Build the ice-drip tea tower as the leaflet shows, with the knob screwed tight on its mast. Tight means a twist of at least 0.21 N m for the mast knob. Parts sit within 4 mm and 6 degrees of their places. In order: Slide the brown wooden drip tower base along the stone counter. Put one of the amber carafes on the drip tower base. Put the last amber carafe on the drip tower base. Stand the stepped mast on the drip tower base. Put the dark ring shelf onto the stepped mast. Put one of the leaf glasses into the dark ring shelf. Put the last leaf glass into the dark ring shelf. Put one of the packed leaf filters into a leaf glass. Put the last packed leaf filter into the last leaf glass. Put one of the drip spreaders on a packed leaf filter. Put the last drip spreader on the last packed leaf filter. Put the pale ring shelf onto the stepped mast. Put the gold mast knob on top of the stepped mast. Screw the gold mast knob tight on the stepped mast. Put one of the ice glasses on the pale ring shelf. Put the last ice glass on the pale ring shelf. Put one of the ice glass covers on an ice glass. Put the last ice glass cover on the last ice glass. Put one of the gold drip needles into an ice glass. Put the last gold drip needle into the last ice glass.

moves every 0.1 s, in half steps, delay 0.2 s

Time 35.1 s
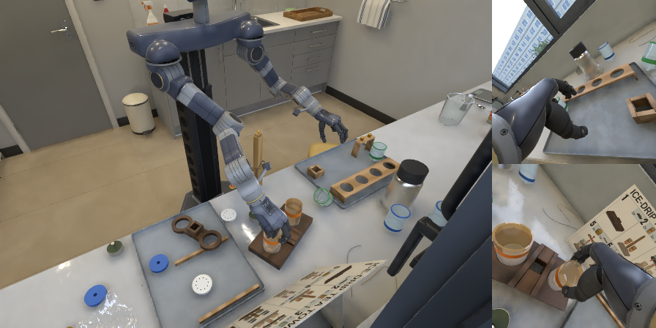C540 R520678375501600499580499440051t516512624i524578626m506578625r490543556l478541551e483637464 L594672490531591471433542561072t515497624i524410625m506410625r490460566l479461560e543658595

R497504501t500506500i500497500m500497500 L458466470507520488500t500488500i500512500m500512500
R497504501500498500500t500499500i500501500m500501500 L437446452510530480500t500488500i500512500m500512500
Rt500498500i500502500m500502500 L422434442514536478500t500498500i500501500m500501500e571460464
Rt500497500i500504500m500503500 L415428434517540475500t500491499i499503499m500503499r500500498l500500499e584446448
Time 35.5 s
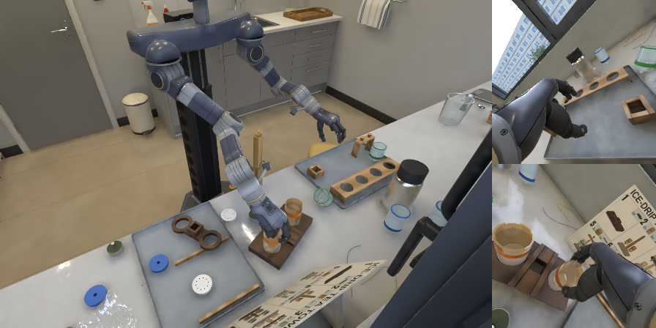C540 R520678375501600499580499440052t515511624i524578626m506578625r490543556l478541551e483637464 L589667485534590472442544569056t515489624i524418626m506418625r490460566l479461560e549656592

R497494501t500497500i500504500m500504500 L413426434517542475500t500497500i500503500m500504500r500501500l500499500e582438432
R497460501t500492500i500510500m500510500r500498504l500500503 L412424435515542474500t499500500i500501500m500501500r500500501l500500501e577432419
R490434504499502497500t500495500l500499503 L412424435515542474500t500493499i500505500m500505499r500500499l500500499e572424411
R456450518494510493500r500498507l501498506 L414426436515542474500t500501500i500501500m500501500r500499500l500501500e559416403
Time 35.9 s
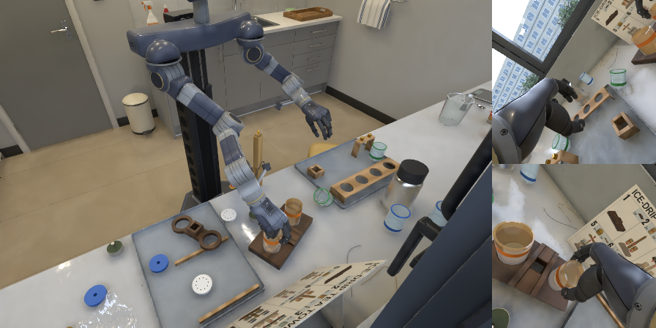C540 R520678375501600499580499440061t515507624i524583626m506582625r490543556l478541551e483636464 L571651471542586471475542587044t515482624i524423625m506423625r490460566l479461559e567642578

R417482537489520491500r500499504l500499503 L416428437514542476500t501495500i500503500m500504500r500500499l500500499e542412398
R387500548484526487500r500500504l500500503 L410430439514542476500t500503501i500499500m500499501r500500501l500500501e528410397
R371504555481530483500r500500502l500500502 L403432442515544474500e514408398
R363506558481532483500r500500502 L392442451516544472500e500414400
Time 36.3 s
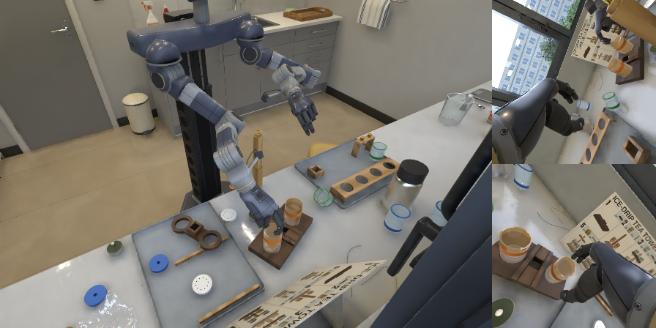C540 R508669380506600492573490433072t515503624i524590626m506590625r490541563l478540557e483644475 L552635457549580466512533594039t515480624i524425625m506425625r490460565l478461559e577623555

R364506556481532483500r500500502 L387454460516546472500e485422405
R369510556481532483500l501500501e434564585 L381470473518544473500e474434411
R376514555482530486500e428554589 L383482484514542476500e467446417
R398512542485524489500r500499500e442534573 L404490493512532481500
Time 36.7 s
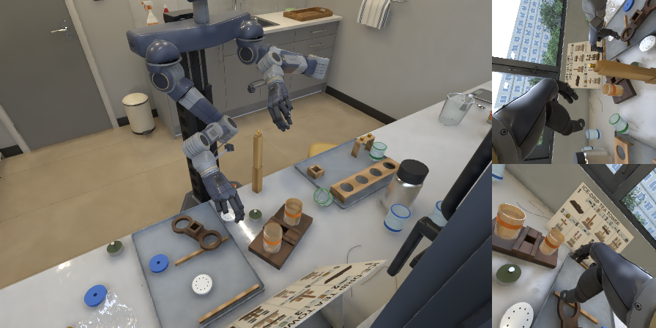C540 R480670392515595474553470421072t515503624i524590626m506590625r490541565l478540558e472660495 L529623446552574458548515586043t515482625i523424625m506424626r490460566l478461560e574605534

R427508530490518494500 L434496498508522486500
R461506516495510496500 L467500501503512493500
R487504505
hold
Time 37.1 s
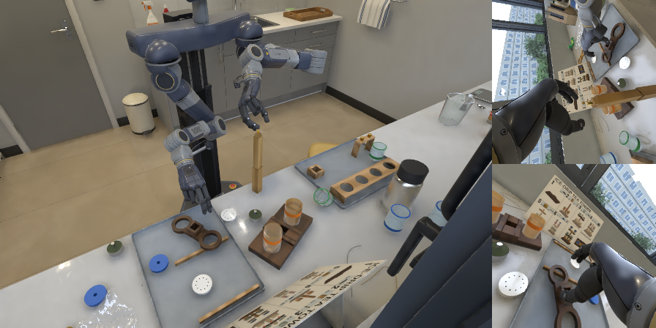C540 R461672400517591462537458417072t515503624i524590626m506590625r490540566l479540559e463665508 L510621445553570453567500574043t515482625i523424625m506424626r490460566l478461560e568598523

L499500502
R497498503
R497498503
hold
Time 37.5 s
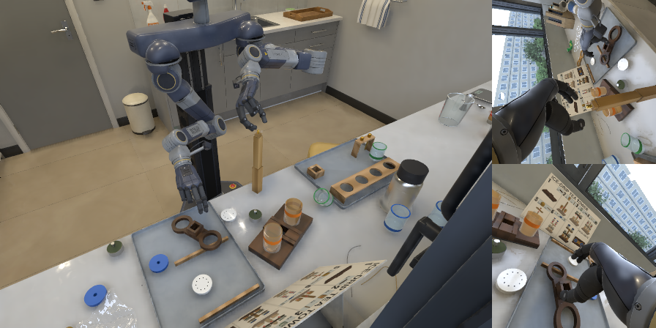C540 R460672400517591462536458417072t515503624i524590626m506590625r490540566l479540559e463665507 L510622445553570452567500574043t515482625i523424625m506424626r490460566l478461560e568599523

hold
hold
L498520504500504500500
L498542504500506500500t500495500i500504500m500505500
L501548503t500487500i500512500m500513500
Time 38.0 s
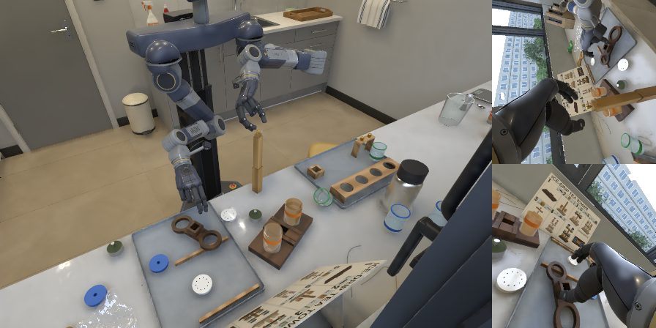C540 R460672400517591462536458417072t515503624i524590626m506590625r490540566l479540559e463665507 L510622445552570452567500574043t515482625i523424625m506424626r490460566l478461560e568600524

L501546503t500487500i500512500m500513500
L499544502t500488500i500512500m500512500
L499540502t500495499i500502500m500503499l501500499
L498526504t503485495i499507498m500506497r500500498l501500498
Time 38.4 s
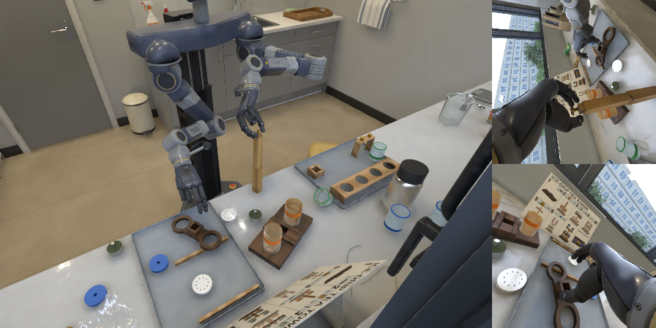C540 R460672400517591462536458417072t515503624i524590626m506590625r490540566l479540559e463665507 L510633445551570451569500572019t515470625i524435625m506436626r490460566l478461560e569607525

Lt506470488i498512495m499511494r500500497l501500497
L500504500502500501500t506468487i498514495m499515493r500500497
Lt507467485i498515494m499516492r500500497l501500497
Lt507467485m499517492r500500497
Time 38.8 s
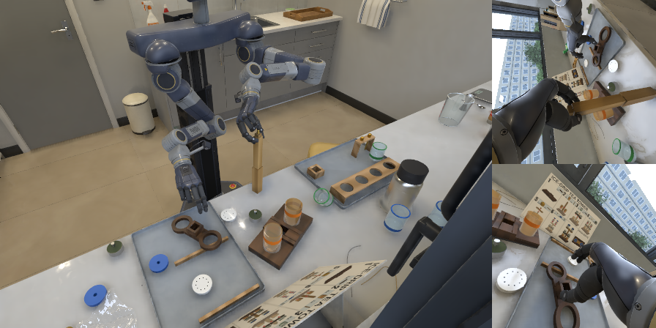C540 R460672400517591462536458417072t515503624i524590626m506590625r490540566l479540559e463665507 L510637445551570451569500572018t513470624i523436625m506437625r490460564l479461557e569609526

Lr500500497l500500498
L499500502t507466485r500500497l500500498e502490501
L499484502
L499462497r500499498l500499498
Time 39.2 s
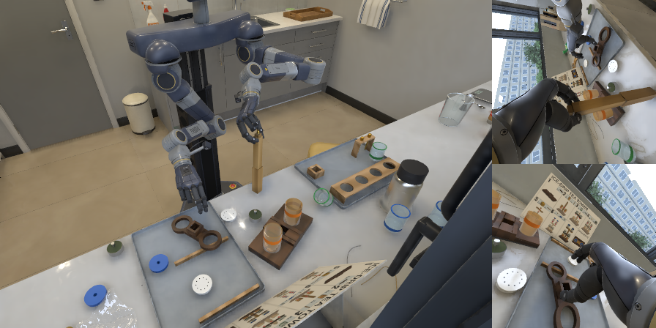C540 R460672400517591462536458417072t515503624i524590626m506590625r490540566l479540559e463665507 L510637445551571451569500572018t513469624i524436625m505437625r490460560l479461554e569608526

L502444475t506470487i498514495m501515493r500499498
L504436448500498500500t504476491i498512496m501511495
L510436424500494500500t504474490m500512495r499499499l500499499
L517442407498494499500t503471488i498514495m499514494r499499499e469464459
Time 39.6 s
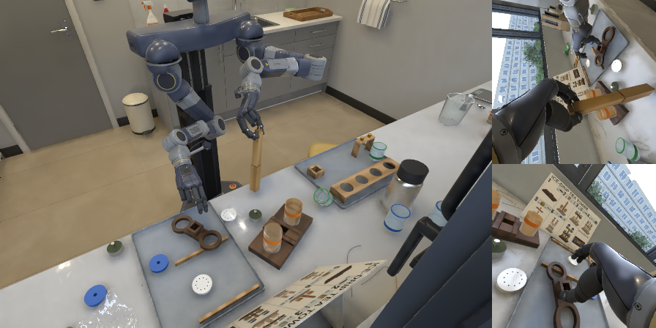C540 R460672400517591462536458417072t515503624i524590626m506590625r490540566l479540559e463665507 L510629441551571452569500572018t516469624i524436625m506437625r491459558l479460552e567602522

L527460399497496501500t504468486i498516494m499515493l500499499
L535480395497496501500t504467485i498517494m499516492r500499499l500499499
L542498394498494499500
L545510395r500498499e457504458
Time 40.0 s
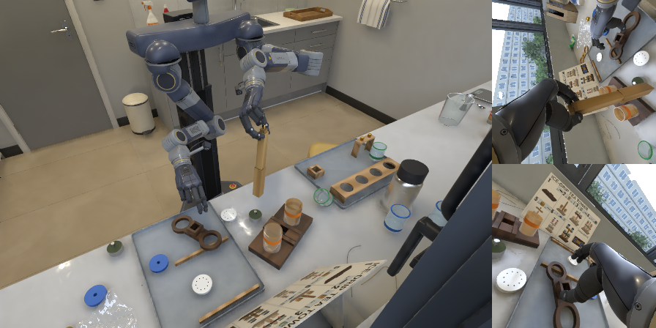C540 R460672400517591462536458417072t515503624i524590626m506590625r490540566l479540559e463665508 L515618420553571454566500575018t516469624i523435625m506437625r490458557l478459551e559597513

L547520402498496499500e457506463
L546522415498496499500e457510467
L537520437t501467485
L526514459498498499500
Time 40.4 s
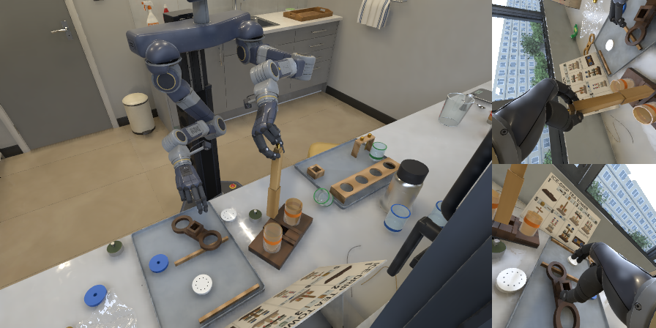C540 R460672400517591462536458417072t515503624i524590626m506590625r490540566l479540559e463665508 L525621397555571456563499578017t518469624i523435625m506437625r490457556l478458551e549598504

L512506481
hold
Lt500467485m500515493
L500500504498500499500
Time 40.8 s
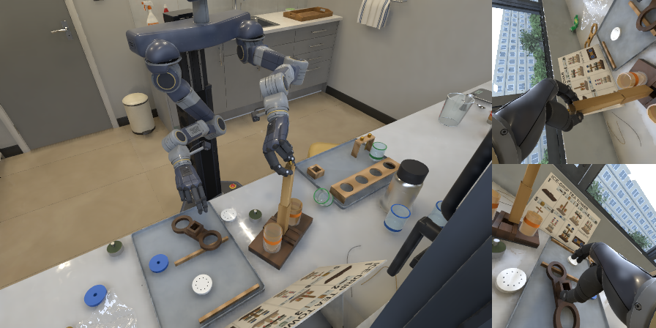C540 R460673400517591462536458417072t515503624i524590626m506590625r490540566l479540559e463665508 L529624388556571457562499579017t518469624i523436625m506437625r490457556l478458551e545599501

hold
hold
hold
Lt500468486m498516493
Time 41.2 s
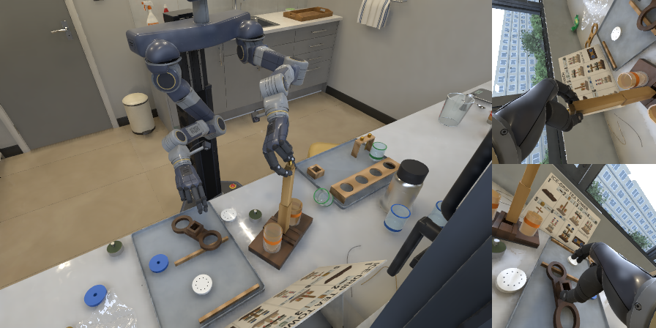C540 R460672400517591462536458417072t515503624i524590626m506590625r490540566l479540559e463665508 L529624388556571456562500579018t517469624i524436625m507437625r490457556l478458551e545599502

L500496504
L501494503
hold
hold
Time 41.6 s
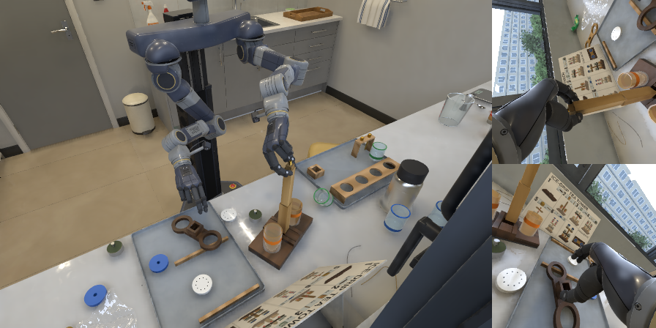C540 R460672400517591462536458417072t515503624i524590626m506590625r490540566l479540559e463665508 L529624389556571456562500579018t516469624i523436625m505436625r490457556l478458551e545599502

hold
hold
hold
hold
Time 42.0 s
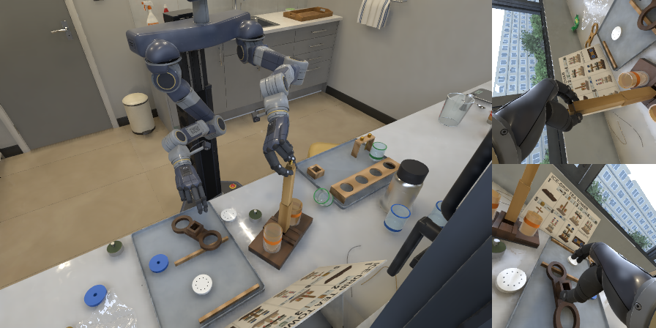C540 R460672400517591462536458417072t515503624i524590626m506590625r490540566l479540559e463665508 L529624388556571456562500579018t516469624i523436625m505436625r490457556l478458551e545599501

L499508508500502500500
L497516512500506500500
L497520507
L498518504
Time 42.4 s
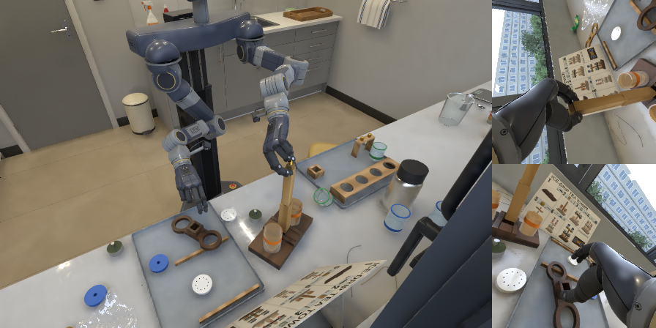C540 R460672400517591462536458417072t515503624i524590626m506590625r490540566l479540559e463665508 L529625389555571456563500578018t516469624i523436625m505436625r490457556l478458551e547601502

L498510504
hold
Lt500468486
hold
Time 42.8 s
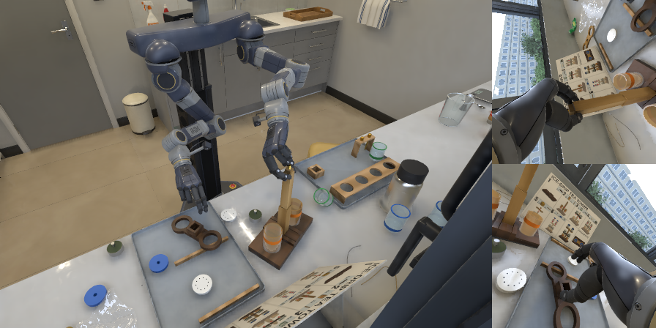C540 R460672400517591462536458417072t515503624i524590626m506590625r490540566l479540559e463665508 L529629389555571455564500577018t516469624i523436625m505436625r490457556l478458551e547602503

L500500504
L501514503
L502530501
L502532501500502500500
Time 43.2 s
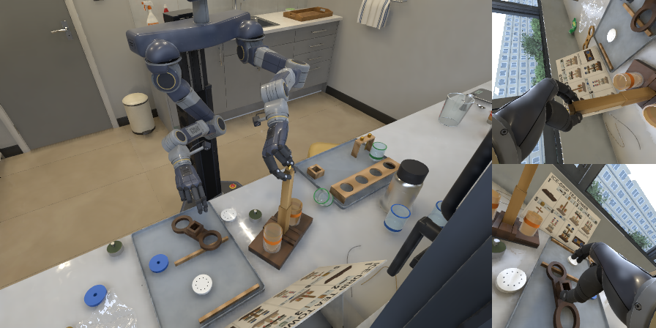C540 R460672400517591462536458417072t515503624i524590626m506590625r490540566l479540559e463665508 L529630389555571455564500577018t515469624i523436625m505436625r490457556l478458551e547603503

L501522503
L500510504
hold
hold
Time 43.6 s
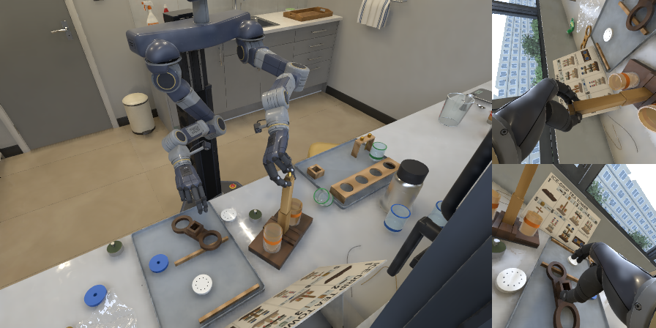C540 R460672400517591462536458417072t515503624i524590626m506590625r490540566l479540559e463664508 L529635389554570454565500576018t515469624i523436625m505436625r490457556l478458551e547606503

hold
R499502497503510493500t500505500i500497500m500496500 Lt500476491i499513496m500513495
R494506493508520482500i500496500 Lt500491498i500504499m500505499
R489508489513530473500 Lt500501500i500499500m500499500
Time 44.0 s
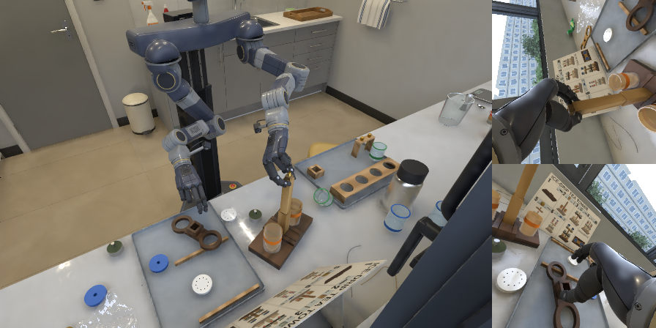C540 R460673400518591462533458415070t515504624i524590626m506589625r490540566l479540559e464664508 L529635389554570454565500576018t515469624i523436625m505436625r490457556l478458551e547606503

R488510488518538466500t500503500i500499500 Lt500502500i500498500m500498500
R486512486520544463500t500509500i500497500m500496500r500501499l500500499 Lt500502500i500497500m500497500
R485514485521546461500t500502500i500499500m500499500r500501500l500499500 L499494502t500503500i500496500m500496500
R485514485521546461500t499498500r500500501 L499468502t501511500i500490500m500490500r500502504l500502504
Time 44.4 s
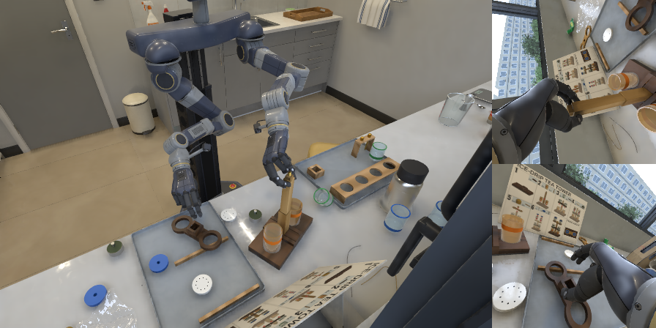C540 R458675397531589467498465406060t516510624i524586626m506585625r490540565l479540559e476656504 L529636389554571454565500576023t514472624i524433625m505434626r490457556l478458551e547606503

R486514486520544463500l500500501 L498442504t501509500i500492500m501492500l500501503e499466497
R486512488517544464500 L498432506i500496500r500502506l501502506
R487512490516540466500t500499500 L502434510499498502500l501500503
R490510492513532473500e532440459 L517458537494486510500r500500504l500500503
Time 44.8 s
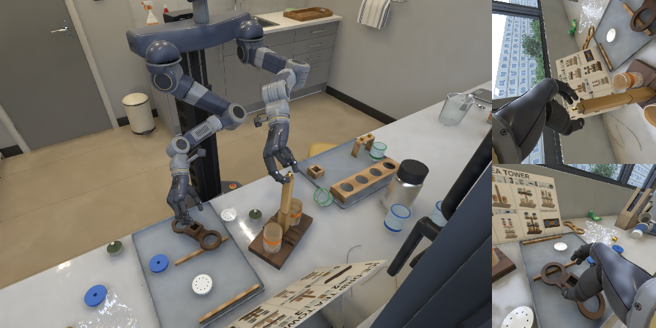C540 R455678393545582466459486410061t515509624i524585626m506585625r490540566l479539560e489643496 L530626389554571454565500576041t515481624i524424625m506425626r490459560l478460555e547601503

R493506495509522482500e522452468 L538488570490474520500r500500502l500500502
R498502499506510492500e509476482 L553522591487466525500r500500502
L556548599487464527500r500500502
R499498502500500500500 L554562600485464526500l501500501
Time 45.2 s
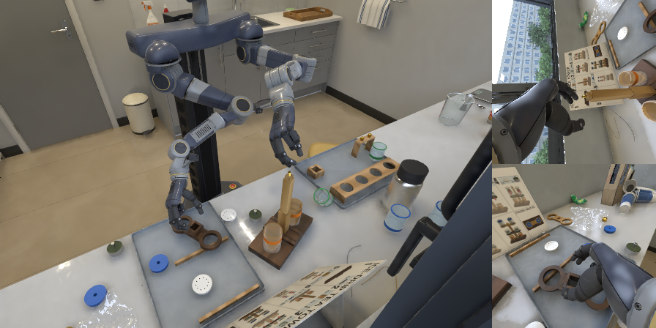C540 R454680391552578464443500418062t515508624i524585626m506585625r490540566l479539560e493633489 L537622402552574459550512586042t515482624i524425625m506424626r490459564l478460558e559601512

R499498502 L553566598485462526500r500501501
L553568598487462527500
L553568598487464525500e521584591
L553568598487464525500e510580595
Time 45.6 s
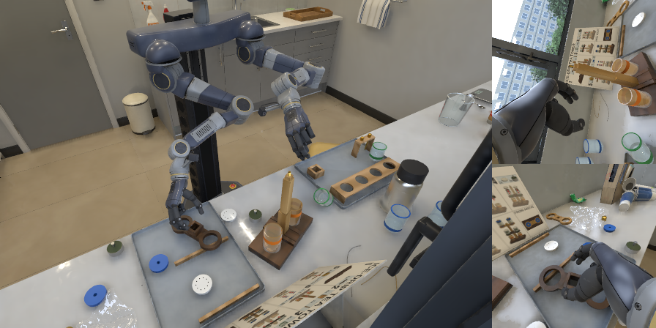C540 R454680392552578464443500418062t515508624i524585626m506585625r490540566l479539560e493633489 L549637423547580464521530593042t515482624i524425625m506424626r490460566l479460559e570619532

L553568598487464525500
L551568597487464525500
L551570597487464525500
L553570598487464527500e449580607
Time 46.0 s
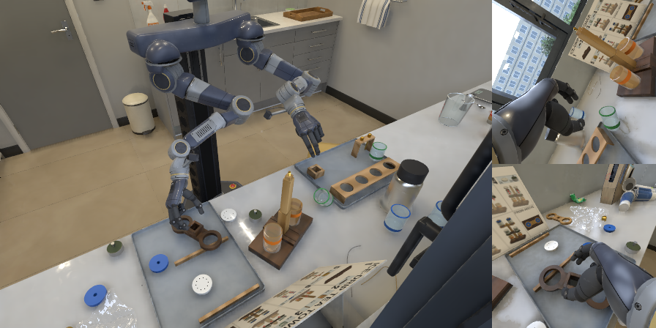C540 R454680392552578464443500418062t515508624i524585626m506585625r490540566l479539560e493633489 L561651444540585467489540591042t515482624i524425625m506424626r490460566l479460559e570638554

L553568598487464525500e439568605
L552562595487466525500e429560594
L548554589488468523500e427550582
L537538572492474518500e441530558
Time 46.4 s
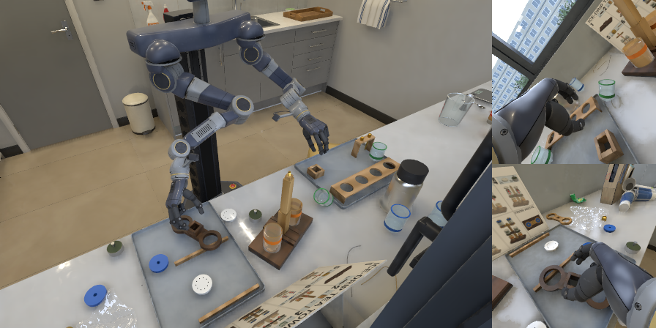C540 R454680392552578464443500418062t515508624i524585626m506585625r490540566l479539560e493633489 L573666465531589467457544579042t515482624i524425625m506424626r490460566l479460559e556654578

L526520552495482513500e463514537
L513508527e484504517
L503502508
L498498499502498501500
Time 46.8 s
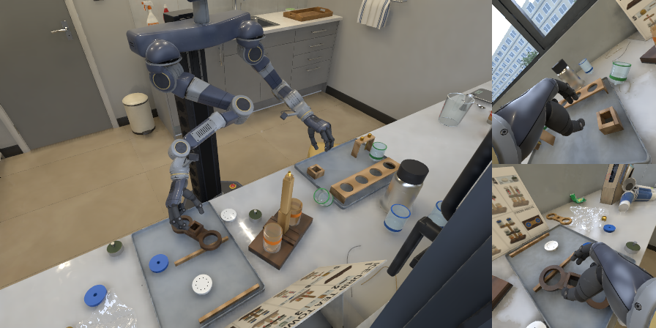C540 R454680392552578464443500418062t515508624i524585626m506585625r490540566l479539560e493633489 L579672477527590467442543570042t515482624i524425625m506424626r490460566l479460559e547659588

hold
L497500501500500500500
hold
hold
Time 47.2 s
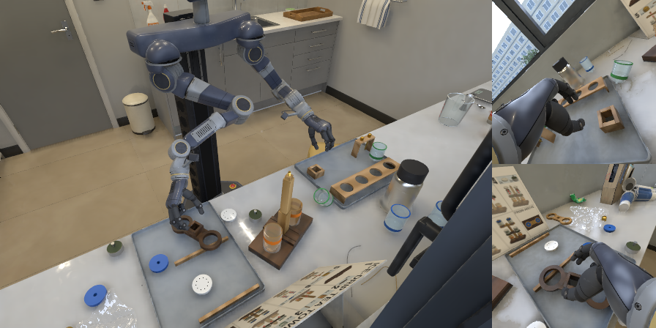C540 R454680392552578464443500418062t515508624i524585626m506585625r490540566l479539560e493633489 L579672477527591468442542570042t515482624i524425625m506424626r490460566l479460559e547659587

hold
hold
hold
L498500499
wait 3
R497516501497500503500
R499532502492500503500t500504500i500497500m500496500
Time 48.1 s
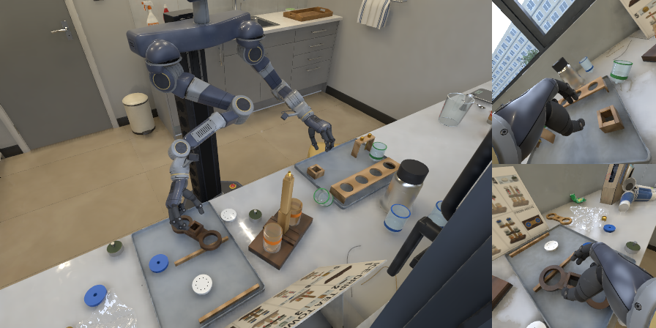C540 R454680392552578464443500418062t515508624i524585626m506585625r490540566l479539560e493633489 L579672476527591467442542570042t515482624i524425625m506424626r490460566l479460559e547659587

R499538502495500502500t500512500i500489500m500488500
R497538501i500489500m500488500
R499536502t500511500i500488500m500488500
R497532501t500508500i500494500m501495500
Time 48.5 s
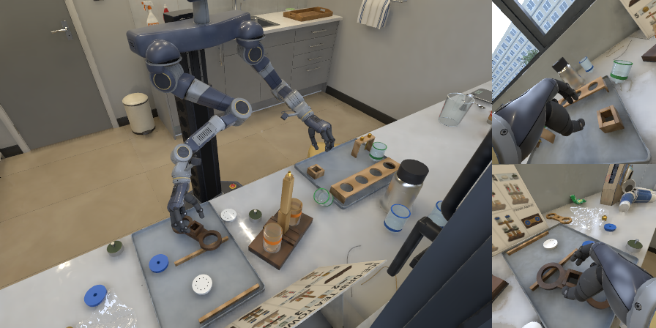C540 R454687392550578461443496418047t515516625i524578626m506577626r490540566l479539560e490640493 L579672476527591467442542570042t515482624i524425625m506424626r490460566l479460559e547659587

R497520501t500498500i500494500m500500499
Rt500512497i499493498m500493497r500500498l500500499
Rt502526492i498487496m499487495r500500497l500500497
R499502502t503537488i498483495m499483495r500500497l501500497
